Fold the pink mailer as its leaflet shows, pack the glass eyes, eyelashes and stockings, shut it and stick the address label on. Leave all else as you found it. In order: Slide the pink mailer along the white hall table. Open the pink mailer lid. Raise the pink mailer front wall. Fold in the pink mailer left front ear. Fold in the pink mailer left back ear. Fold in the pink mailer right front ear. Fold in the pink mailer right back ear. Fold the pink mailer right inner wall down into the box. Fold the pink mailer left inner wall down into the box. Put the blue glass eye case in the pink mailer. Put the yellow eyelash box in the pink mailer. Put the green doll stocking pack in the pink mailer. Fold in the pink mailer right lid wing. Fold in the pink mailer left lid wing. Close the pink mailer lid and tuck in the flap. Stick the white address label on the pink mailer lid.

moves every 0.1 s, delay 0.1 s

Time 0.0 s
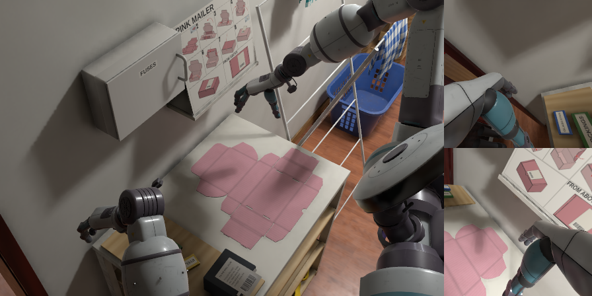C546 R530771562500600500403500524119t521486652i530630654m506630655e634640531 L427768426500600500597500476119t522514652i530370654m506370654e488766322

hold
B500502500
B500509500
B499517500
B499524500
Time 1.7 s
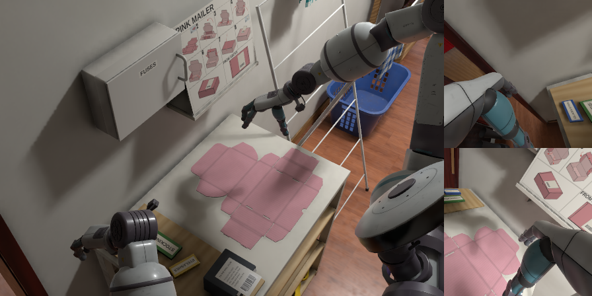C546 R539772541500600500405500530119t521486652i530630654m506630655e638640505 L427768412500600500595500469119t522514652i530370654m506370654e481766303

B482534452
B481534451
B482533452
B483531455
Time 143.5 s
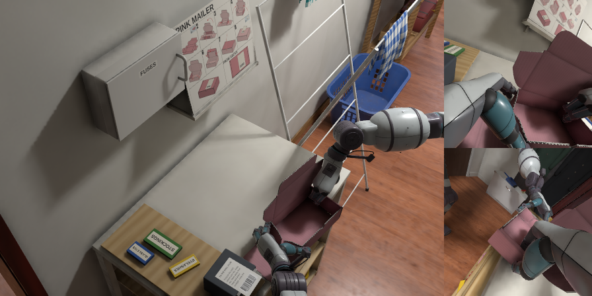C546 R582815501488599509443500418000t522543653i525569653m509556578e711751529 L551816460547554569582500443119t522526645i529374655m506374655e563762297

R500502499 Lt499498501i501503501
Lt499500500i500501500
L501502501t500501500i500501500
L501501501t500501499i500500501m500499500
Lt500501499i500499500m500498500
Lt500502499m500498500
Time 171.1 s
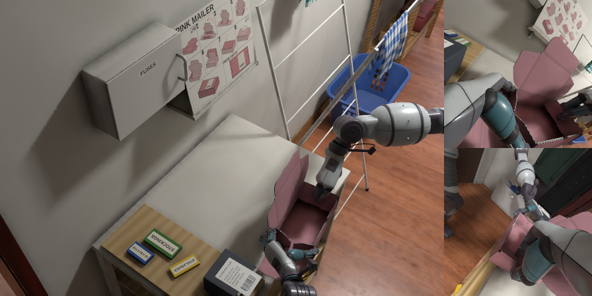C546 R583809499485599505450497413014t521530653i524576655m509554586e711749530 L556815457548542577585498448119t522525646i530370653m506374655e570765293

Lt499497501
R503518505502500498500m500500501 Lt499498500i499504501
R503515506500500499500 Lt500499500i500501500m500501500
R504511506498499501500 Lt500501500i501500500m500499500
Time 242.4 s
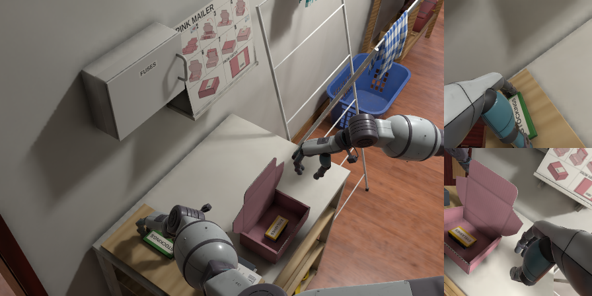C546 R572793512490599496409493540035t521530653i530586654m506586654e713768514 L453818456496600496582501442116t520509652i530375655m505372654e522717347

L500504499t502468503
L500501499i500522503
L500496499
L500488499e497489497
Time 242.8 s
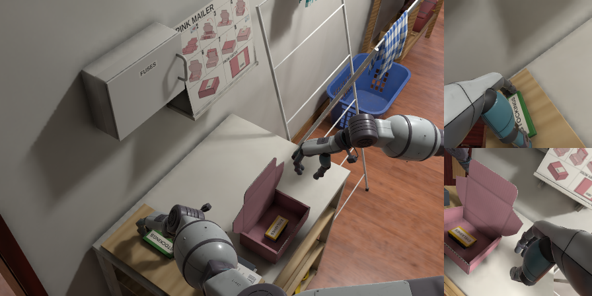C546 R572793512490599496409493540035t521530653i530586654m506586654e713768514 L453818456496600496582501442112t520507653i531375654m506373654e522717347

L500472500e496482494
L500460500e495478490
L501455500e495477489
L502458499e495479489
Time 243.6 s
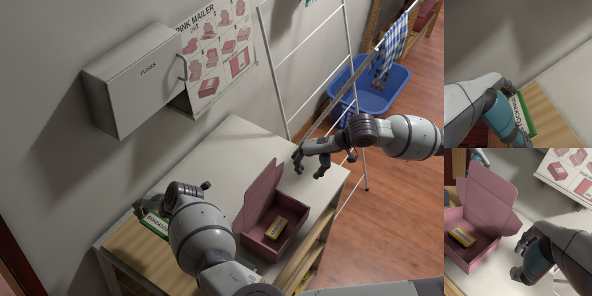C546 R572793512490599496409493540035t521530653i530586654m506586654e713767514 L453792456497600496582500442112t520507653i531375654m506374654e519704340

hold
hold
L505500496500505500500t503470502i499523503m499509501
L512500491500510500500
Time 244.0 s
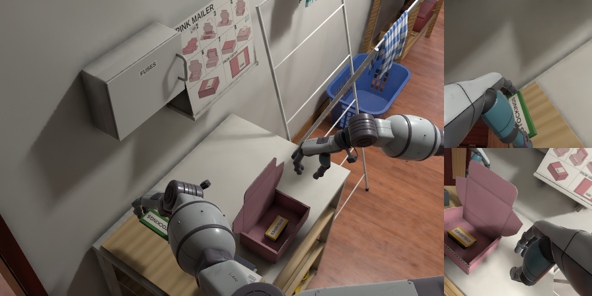C546 R572793512490599496409493540035t521530653i530586654m506586654e713768514 L453791456497600496581500441112t520507653i531375654m506374654e519703340

L523501484500518501500
L533501479500525501500e503492461
L538501474500529501500e504489458
L540500473500531500500e506488460
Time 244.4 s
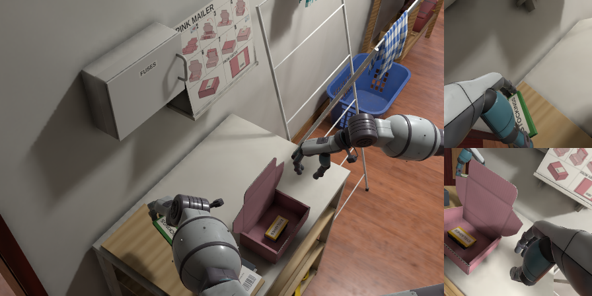C546 R572793512490599495409493540035t521530653i530586654m506586654e714768514 L463792450494600496564501423112t522507653i530375654m505374654e519701328

L542501473500531500500e507490463
L541500474500531500500
L541502473499532500500t500470502m500508501
L540501474500532500500
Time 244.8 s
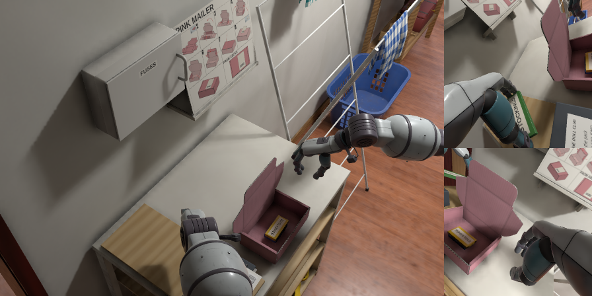C546 R572793512490599495409493540035t521530653i530586654m506586654e714767514 L482792437490599500516501401112t522507653i530375654m505374654e523697312

L541500474500531499500
L541501474499531499500e508504479
L542501479499530500500e506503485
L542501487499528500500e504504492
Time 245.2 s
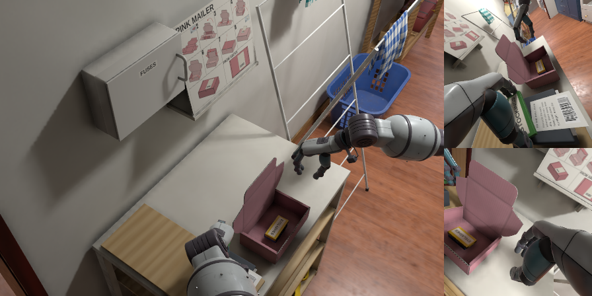C546 R572793512490599495409493540035t521530653i530586654m506586654e713768514 L500792426489599505470501405112t521507653i530375654m505374654e527698300

L541501501499522499500e500504503
L539502515499515499500e495504515
L536503529499508499500e491504525
L534502539499503499500e489504532
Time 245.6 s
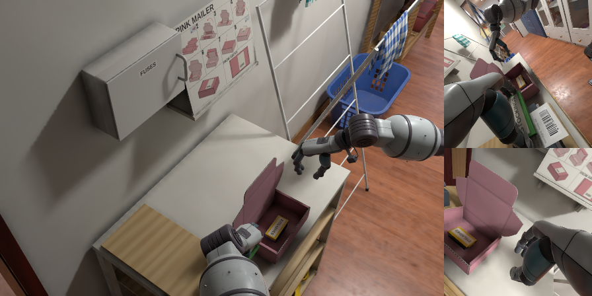C546 R572793512490599496409493540035t521530653i530586654m506586654e713767514 L517792429489599507444500417112t521507653i530375654m505374654e527699300

L535501546e488505539
L537502550e488505544
L538502550e489505547
L536502549e492505547
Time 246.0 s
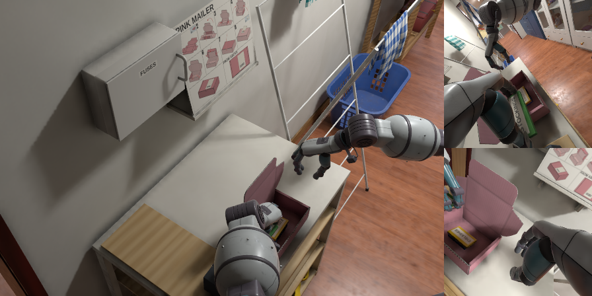C546 R572793512490599496409493540035t521530653i530586654m506586654e713768514 L533793449490599506443500418112t521507653i530375654m505374654e522701317

L531503542e495505542
L524507533e498506534
L516517522e500511526
L509524515500500499500
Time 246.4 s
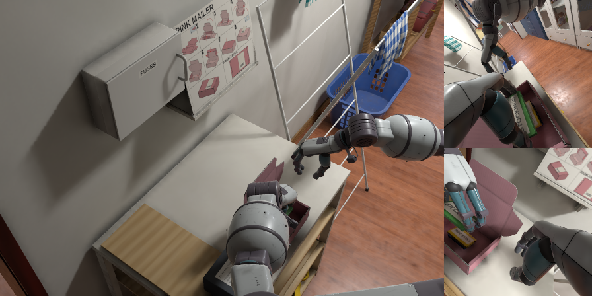C546 R572793512490599496409493540035t521530653i530586654m506586654e713767514 L545795466490599506443500418112t521507653i530375654m505374654e519703336

L504531509
L501532506500500499500
L501526503
L500518500
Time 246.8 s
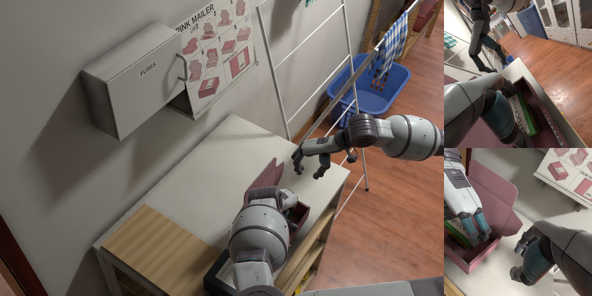C546 R572793512490599496409493540035t521530653i530586654m506586654e713768514 L547809470492600505443500418112t521507653i530375654m505374654e520711343

L500512500e501504502
L500510499t500471503i499524504e501502502
L500505500
hold
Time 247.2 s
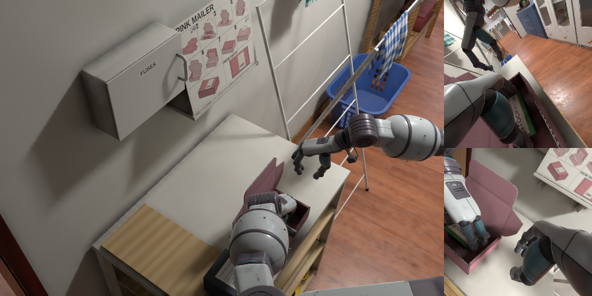C546 R572793512490599496409493540035t521530653i530586654m506586654e713768514 L547813470492600506443500418112t520508653i530376654m505375654e521714344

hold
hold
Lt498494501i500496499m500491499
Lt496503499i501492498m500486498
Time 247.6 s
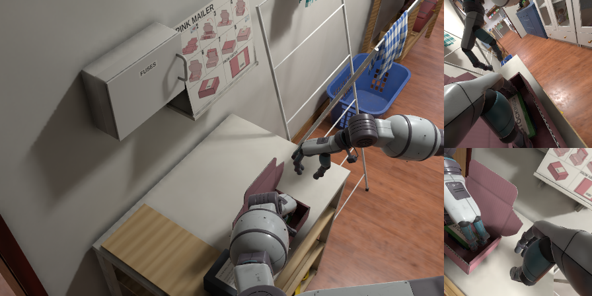C546 R572793512490599496409493540035t521530653i530586654m506586654e714767514 L547813470492600505443500418112t520509653i530376655m505375655e521714344

Lt497499501i501491497m500486497
Lt498496501i501493497m500491498
L500500500t499502500i500496499m500500501
Lt499509497i500501501m500503502
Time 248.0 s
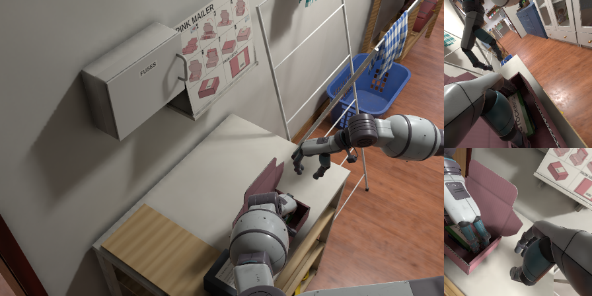C546 R572793512490599496409493540035t521530653i530586654m506586654e713767514 L547814470492600506443500418119t516507653i531365651m505360652e521714344

Lt500511497i500502501m500504502
Li499500500
Lt501502499
Lt500501500
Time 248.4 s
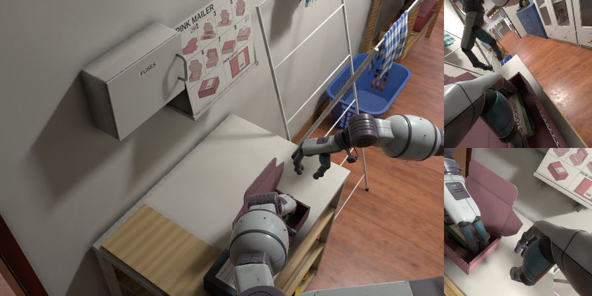C546 R572793512490599496409493540035t521530653i530586654m506586654e713767514 L547814470492600506443500418119t516518650i531367652m505364654e521714344

Lt500499500
Lt500499501
L500499500
L500494500
L500489500
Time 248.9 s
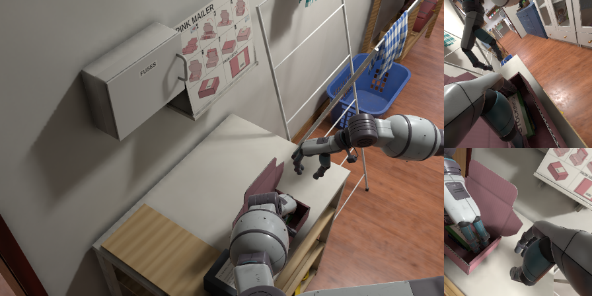C546 R572793512490599496409493540035t521530653i530586654m506586654e713767514 L547814470492600506443500418119t516517650i530364651m505364654e521714344

L500486500
L500488500
L500493500
hold
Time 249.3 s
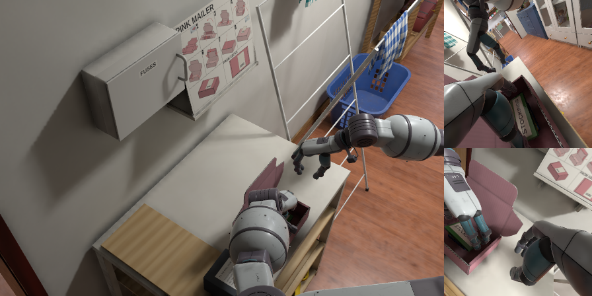C546 R572793512490599496409493540035t521530653i530586654m506586654e713767514 L547808470492599506443500418119t516516650i530364651m505364654e520712343

hold
L500499501
hold
L500500500
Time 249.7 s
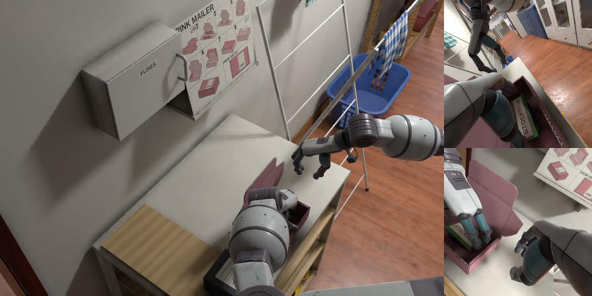C546 R572793512490599496409493540035t521530653i530586654m506586654e713767514 L547808470492600506443500418119t516516650i530364651m505364654e520712343

Rt500503500i500498500m500498500 L501498499500499500500t505489503i500509503m500510500
Rt501506500i500497500 L501493498500498500500t505486503i500512503m500513500
Rt500501500i500500501m500499500 L502485497501495500500t504485502i500514502m500514500
Rt500501500i500499500m500499500 L504477495501491499500t502488500i500511500m500511500e496484488
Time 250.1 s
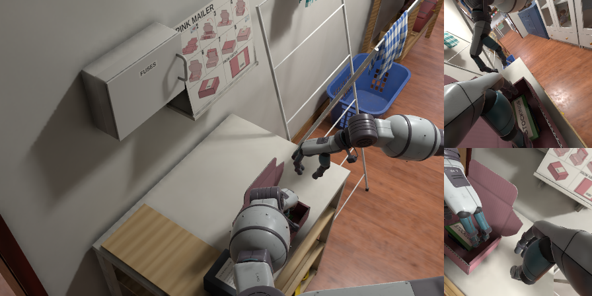C546 R572793512490599496409493540031t522533653i530584654m506584654e713767514 L547806470492600506444500417114t520507653i530373654m505372654e520711342

Rt500499500 L506474494500489498500t501490500i500510500m500511500
L505476495500488498500t500490500i500510500m500511500
L503482496500487499500t500491500i500510500m500511500
L502488498500487499500t500491500i500510500m500511500
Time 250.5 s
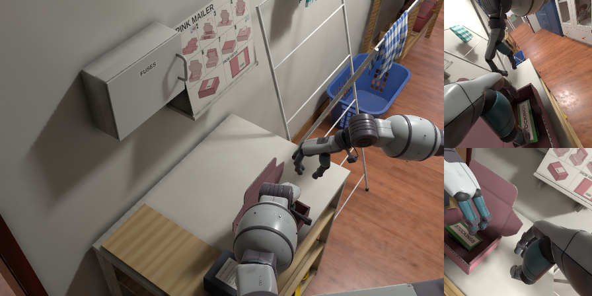C546 R572793512490599496409493540030t522533653i530583654m506583654e713768514 L549796468493600505458502409085t521493653i530387654m505387654e519705337

L502493499500488499500t500491500i500510500m500511500
L501496499500488499500t500491500i500511500m500511500
L501498499500487499500t500491500i500511500m500510500
L501499499500487499500t500491500i500511500m500510500
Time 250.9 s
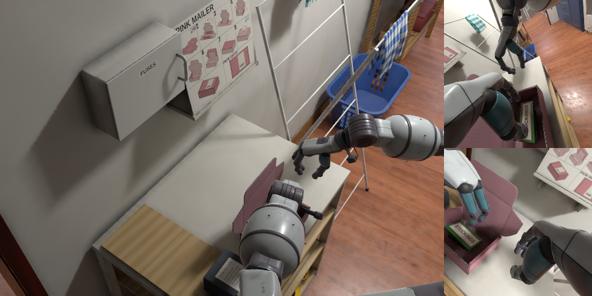C546 R572793512490599495409493540030t522533653i530583654m506583654e713768514 L550792467494600503479502402057t521480653i530403654m505403654e520706333

L500499499501488499500t500491500i500511500m500511500
L500500500501488500500t500491500i500504500m500505500
L500500500500487500500t500497500i500504500m500505500e503509499
L500500500500487499500t500497500i500503500m500503500
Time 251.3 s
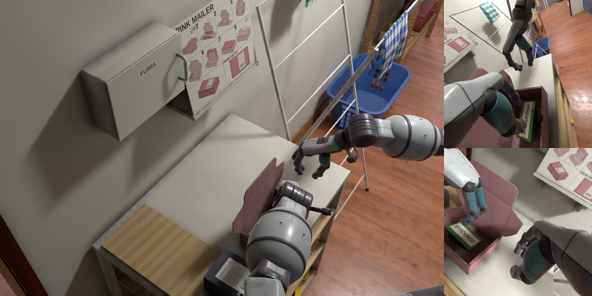C546 R572793512490599496409493540030t522533653i530583654m506583654e713768514 L550792467495600503496503400036t521470653i530413654m506414654e521711331

L501500499500488499500t500496499i500504500
L501502499500488499500t500499500i500501500
L500500500500487500500t500498500i500501500m500501500
L500500500500487500500t500501500
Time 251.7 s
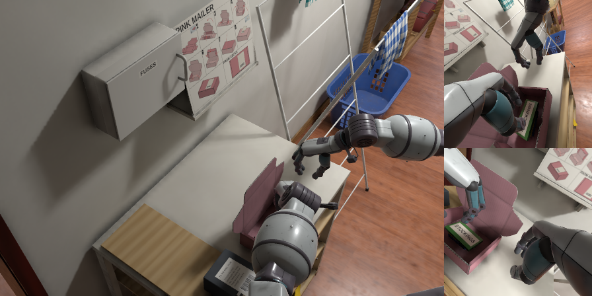C546 R572793512490599496409493540030t522533653i530583654m506583654e714768514 L550792466496600502518502402030t521467653i530416654m506416654e522715331

L501499500500488500500
L501500500500488500500
L500500500500487499500e502507506
L500501499499487499500
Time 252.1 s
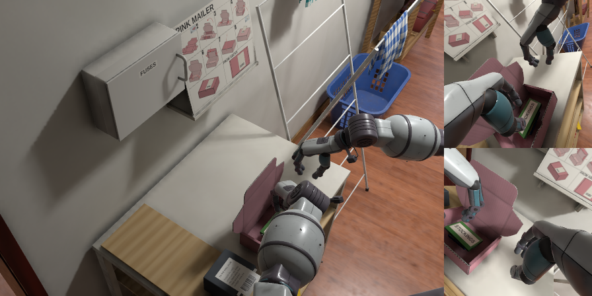C546 R572793512490599496409493540030t522533653i530583654m506583654e713767514 L550792466497600501537502407030t521468653i530417654m506417654e524720331

L500500499499488500500
L501500500500488500500
R495499502499501500500 L501500500500487500500
R487497506497504500500 L501501500500487499500
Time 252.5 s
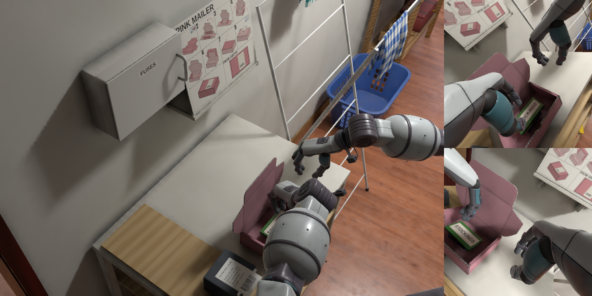C546 R572793512490599495409493540030t522533653i530583654m506583654e713768514 L550792466498600501554501416030t521468653i530417654m506417654e525724334

R474494513493509500500 L499503501500488499500
R459491520490513500500 L497506501499488499500
R452492524490512500500e448503499 L495513502499489500500e503509511
R455496526492507501500 L493521505500491500500e504510510
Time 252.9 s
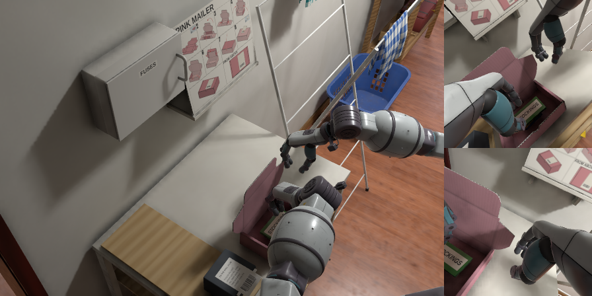C546 R558790518489598485415498553030t522533653i530583654m506583654e701770513 L550793466500600500569500427030t521468653i530417654m506417654e526728337

R464499521495503503500 L492528506500495500500e505513507
R475499511497502503500 L492530507e506513505
R483500500498501503500 L493527505e505511504
R486499492499500503500 L494519503e504507502
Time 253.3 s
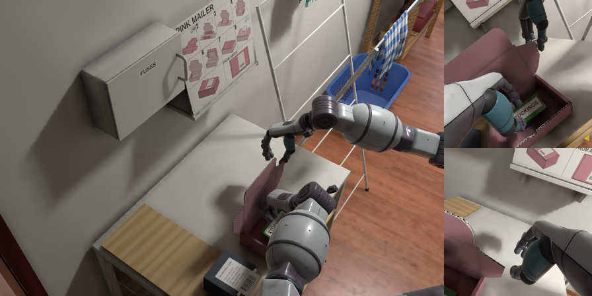C546 R544789525486596477418501557030t522533653i530583654m506583654e685769512 L546806469501600500573499432030t521468653i530417654m506417654e528733341

R491501491499500502500 L498515500e503507501
R496499495 L501510500e502505500
L502508499
Lt500499500
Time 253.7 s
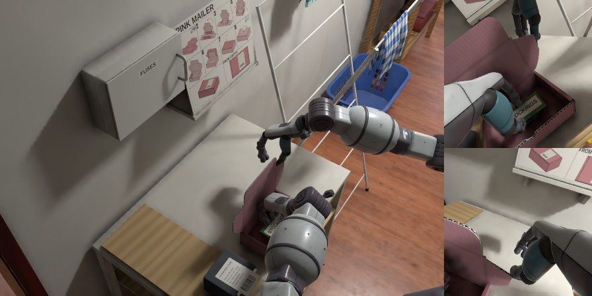C546 R540789522483596476418500557030t522533653i530583654m506583654e682770511 L545810470500600501573501432030t521468653i530418654m506417654e529736341

Li500498501m500499500
hold
hold
hold
hold
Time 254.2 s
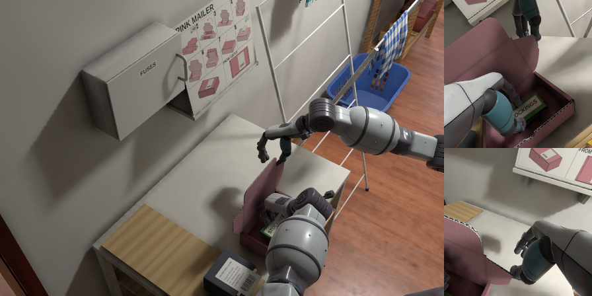C546 R541789522483596476418500557030t522533653i530583654m506583654e682771511 L545810470499600502573502432030t521467653i530418654m506417654e530736341

R498498502
Li500497501
R498499502
Lt500499501
Li501497502
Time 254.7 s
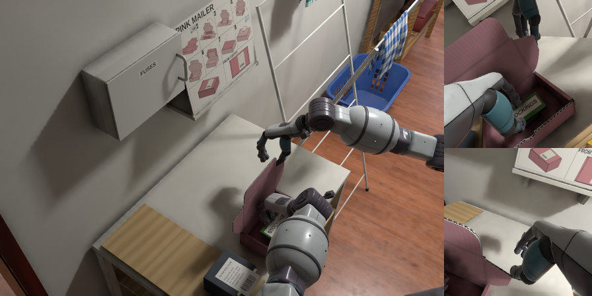C546 R540789522483596476418500557030t522533653i530583654m506583654e682770511 L545810470499600502573502432030t521467653i529418654m505417654e530736341

hold
hold
R500500497 Li501496501
R501500493499500502500 L501508499498500499500
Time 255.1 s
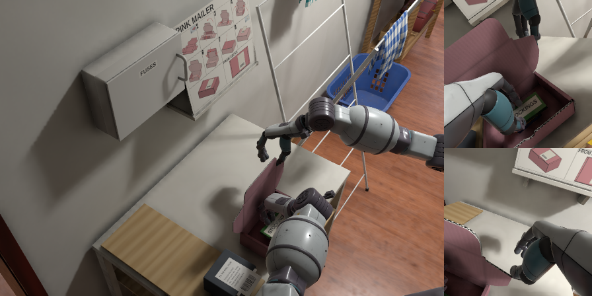C546 R540789522483596476418500557030t522533653i530583654m506583654e682770511 L545810469499600502574502432029t521467654i530418655m505416654e530736341

R505500490498500502500 Lt501500499
R511500488497500502500
R514500485496500503500 Lt500501499
R515501482495500504500 Lt500501500
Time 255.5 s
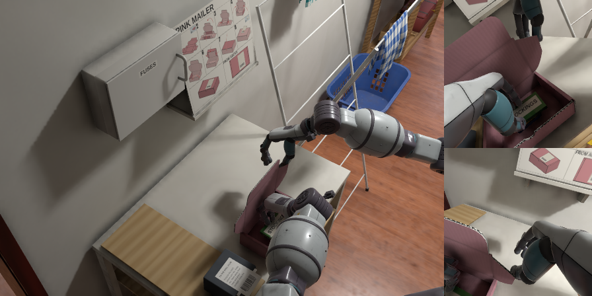C546 R544789517480594473418499557029t521534653i530583654m506583654e685772509 L545810469499600502574502433029t522466653i530417655m506417654e530736341

R511501480493501504500 Li500496500
R505502478492501505500t500498501
R499502478491500506500t501497501 Lt500501500
R494502479490500506500
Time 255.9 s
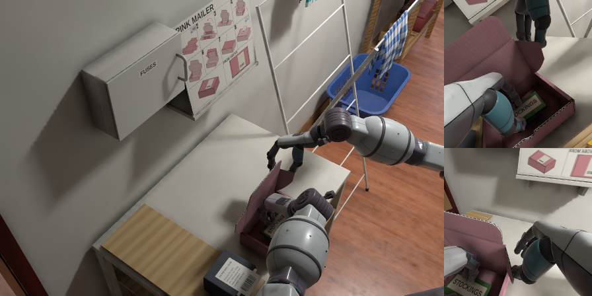C546 R548789508473589464418499558028t520534653i530583654m506583654e693777505 L546810469499600502574502433030t521467653i530417654m506417654e530736341

R489502479490500506500t503497501 Lm501499501
R486502480491500506500t503496501 Li501495501
R486503482492500506500t504497500 Lt500497500i500499500m500501500
R487503485494500505500t504498500 Lt500494499i500502500
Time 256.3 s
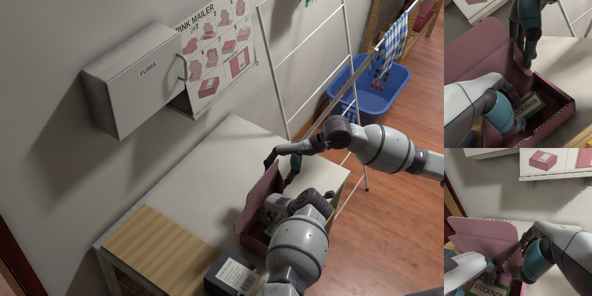C546 R543789498466581452418500557031t520531654i530583654m506583654e693781499 L545810469499600502574501432030t521467653i530416654m506417654e530736341

R491502491496500503500 Lt501491498i500505499m500503499
R496501497t503501500
Rt502502500 Lt500495499i500503500m500501500
L501507499t500496499i500502500
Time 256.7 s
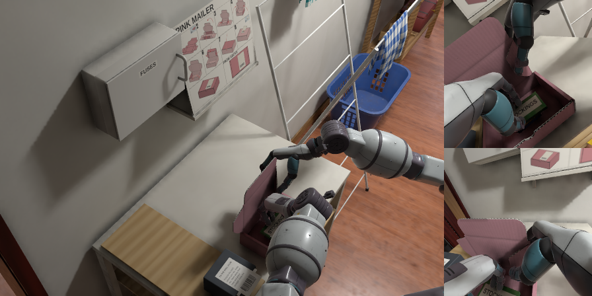C546 R540789495463577448418499557033t522530654i530583654m506583654e692783495 L545810470500600502574501432025t521465653i530417654m506420653e530736341

Rt501501500 Lt500498500i500501501m500499501
R498501501t499501500i500497500m500496500 Lt500499500i500500501
R497501501i500496500 Lt501500500i500499500m500499500
R497501501i500496500m500495500 Lt500501500m500499500
R498501502i500496500m500495500
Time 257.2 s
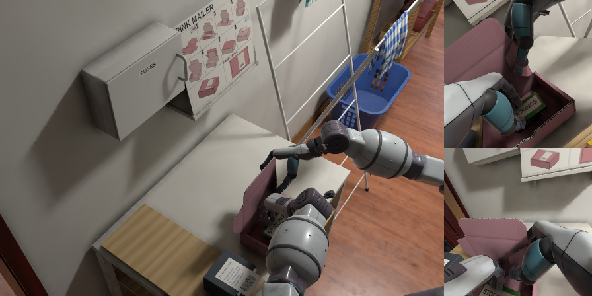C546 R540789495463577448418499557031t522530654i530582654m506581654e691783495 L545810470500600502574501433026t521465653i530418654m506419654e530736341

Ri500496500m500495500 Li500499501m500498501
Ri500496500m500495500
R498501501i500495500m500501500 Lt500499500i500500501
Rt500510498i500497499m500498499
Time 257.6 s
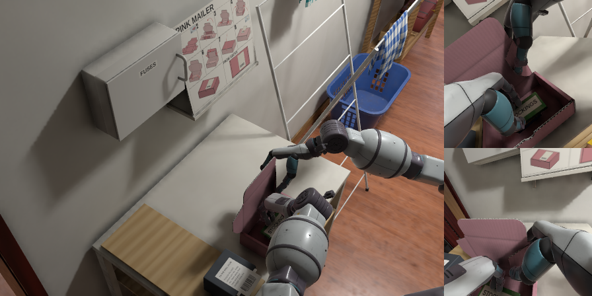C546 R540789495463577448418499557026t521530654i530577655m506576655e691783495 L545810470500600502574501432026t521465653i530418654m506419654e530736341

R498501501t501520495i500493497m500496498 Lt500501500i500499500
Rt502528492i500487495m500492497
R498500502i500486495m500493497
Rt501512496i499487495m500492497 Li500499501
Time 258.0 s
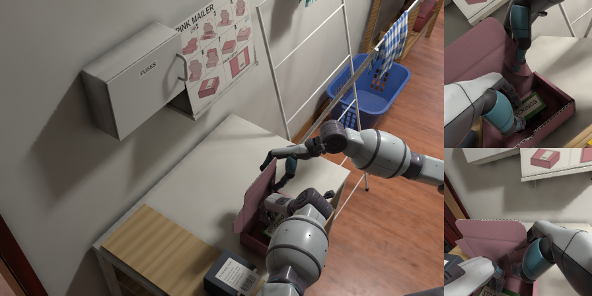C546 R539789495463577448418499557006t522545650i530571653m506572653e691783495 L545810470500600502574501432027t521465653i530418653m506419654e530736341

Rt501505499i499491497m500494498 Lt500498500i500500501m500499500
Rt501508498i499490496 Lt500497500i500501501
Rt501510497i500490496m501495498
Rt501506498i500493497m501496498 Lt500498500i500500501m500501500
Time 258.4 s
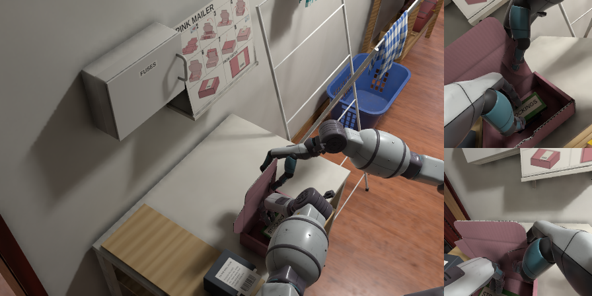C546 R539789496463577448418499557003t522545651i529569652m505569653e690783495 L545810470500600502574501432026t521465653i529418654m506418654e530736341

Rt501509498i500491497m501494498 Lt500499499i500499500
Rt501508498
Lt500501500
Rt501510497i500491497 Lt500500501m500499501
Lt500498500m500500501
Lt500499500m500498501
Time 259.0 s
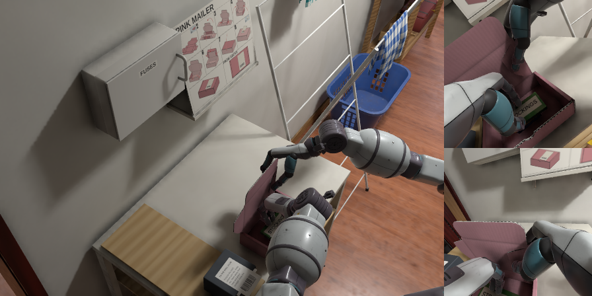C546 R539789496463577448418499557003t522544651i529568653m506569653e690783495 L545810470500600502574501432026t521465653i529418654m506419654e530736341

R499501501 Lm500500501
hold
Lm500499500
Lt500501500
hold
Li500499501m500498501
Lt500501500
hold
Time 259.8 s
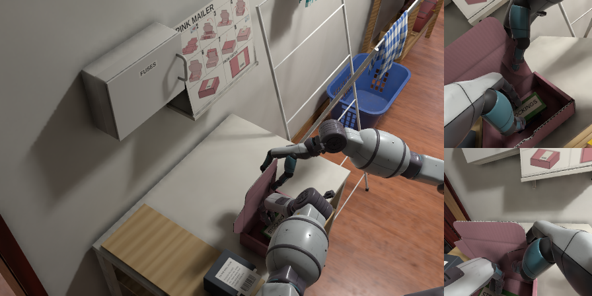C546 R539789496463577448418499557003t522544651i530568653m506568653e690783495 L545810470500600502574501432027t521466653i529418654m506419654e530736341

Rt500510497i500491497m500494497
R500502500
hold
Rt500511497i500491496m500493497
Rt501514496i499489496
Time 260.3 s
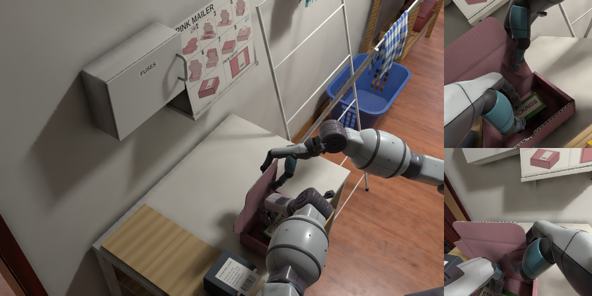C546 R539789496463577448418499557003t522544651i530568653m506568653e690783495 L545810470500600502574501432027t521466653i529418654m506418654e530736341

Rt501517495i499488495m500492496
Rt501518494i499487495
R501502499500500501500t501519494i500486494m501491496
R502503499501500502500
hold
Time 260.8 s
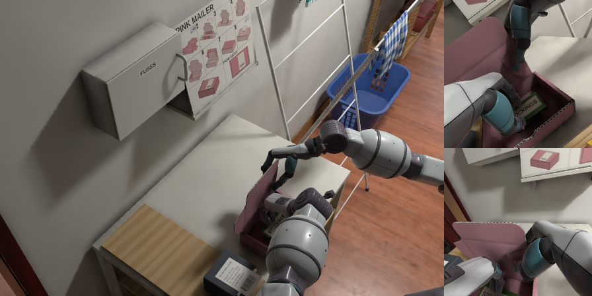C546 R539789495462576448418498557002t522545652i530567653m506568653e691783495 L545810470500600502574501432027t521466653i529418654m506418654e530736341

hold
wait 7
R500502499t501512496i499491496m500493497
R501502499t500503499i500498499m500498499
R501503499t500499500i500501500m500501500
